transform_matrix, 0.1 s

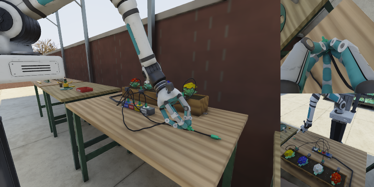R 442 -440 902, -8 -69 -72, 9 72 -69, 10, tips 0 -9 143, 11 -4 148, 9 12 145, -10 12 145, -11 -4 148. Base. Camera 27 -643 1119, 68 70 -22, 72 -70 -3
matrix: -0.993 0.086 -0.082 0.442 0.118 0.718 -0.686 -0.440 0.000 -0.691 -0.723 0.902; gripper: 0.010; thumb: 0.000 -0.009 0.143; index: 0.011 -0.004 0.148; middle: 0.009 0.012 0.145; ring: -0.010 0.012 0.145; little: -0.011 -0.004 0.148
base: 0.000 0.000 0.000

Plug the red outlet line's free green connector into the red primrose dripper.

matrix: -0.987 0.126 -0.101 0.439 0.162 0.770 -0.617 -0.391 0.000 -0.625 -0.780 0.925; gripper: 0.000; thumb: 0.000 -0.008 0.143; index: -0.002 0.000 0.141; middle: 0.004 0.007 0.142; ring: -0.006 0.007 0.142; little: 0.003 0.000 0.140
